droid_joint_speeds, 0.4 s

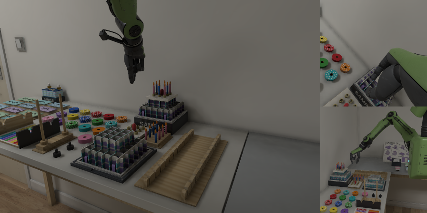R joints -36 134 106 4 124, 549 -319 226, 8 7 -99, 95 31 10, 11, tips 15 29 125, 15 65 126, 6 43 74, -10 40 66. Torso joints 738. Base. Camera -161 -729 367, 88 37 -29, 39 -92 0

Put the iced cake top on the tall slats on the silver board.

[0.02, -0.01, -0.01, 0.02, 0.00, 0.89, 0.000, 0.000, 0.000, 0.000, 0.000, 0.000, 0.000, 0.000, 0.000, 0.000, 0.000, 0.000, -0.049, 0.000, 0.000, 0.000]
